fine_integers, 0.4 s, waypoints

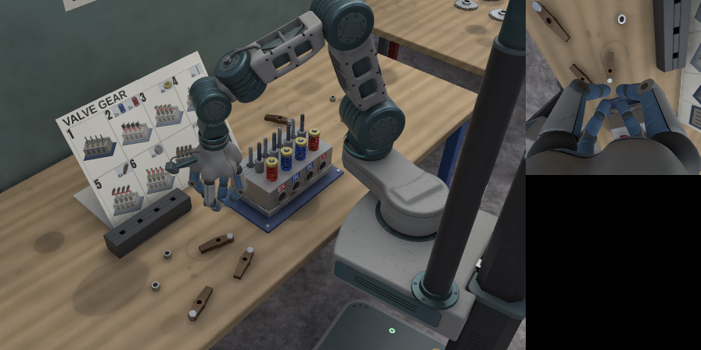R 423 219 138, 0 -1 -100, 36 -93 1, 20, tips 0 -20 157, 20 0 157, 0 20 158, -20 0 158. Base. Camera -172 883 996, 43 -61 -67, -82 -58 -1
42290,21897,13777,30811,5686,-31,2025,0,-1960,15728,1953,0,15717,0,1965,15752,-1967,0,15787,0,0,0

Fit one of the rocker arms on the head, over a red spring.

41963,23685,7906,31035,4810,-9,2072,0,-1929,15736,1945,0,15721,0,1996,15751,-1975,0,15784,6,1,-4
